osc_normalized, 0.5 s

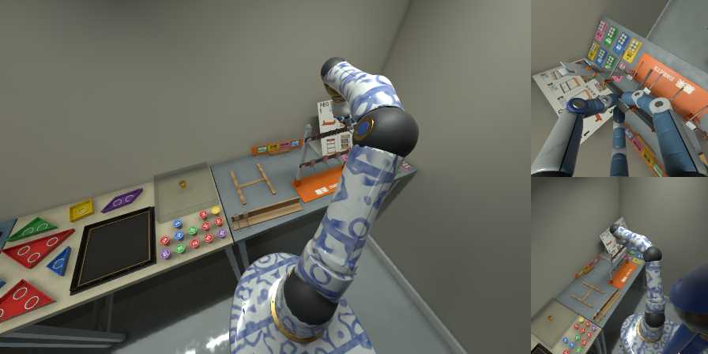R 498 -431 325, 2 -57 -82, -1 82 -57, 9, tips 0 -11 145, 12 6 146, -13 7 146. Base. Head -22 48. Camera 13 121 738, 62 -25 -74, -38 -93 0

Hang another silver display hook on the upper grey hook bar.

[-0.009, 0.000, -0.055, 0.000, 0.000, 0.000, 1.00, 0.000, 0.000, 0.000, 0.030, 0.009, 0.013, -0.025, 0.003, 0.008, 0.000, 0.000, 0.000, 0.000, 0.000]
